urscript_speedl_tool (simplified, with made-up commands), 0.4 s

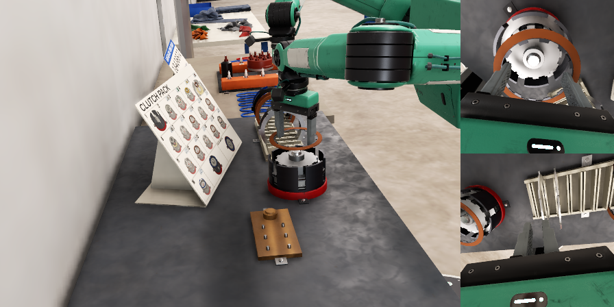R 124 391 1366, -3 99 -12, -3 12 99, 16. L 132 452 1155, 1 100 7, -75 -4 66, 81. Camera 1450, -3 39 92, 100 7 0

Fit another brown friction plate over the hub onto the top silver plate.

right: speedl(in_tool([0.008, 0.012, 0.029, -0.22, -0.08, -0.03]), a=5)
right: rq_move(217)
left: speedl(in_tool([0.016, -0.014, 0.071, 0.07, 0.10, 0.04]), a=5)
left: rq_move(60)
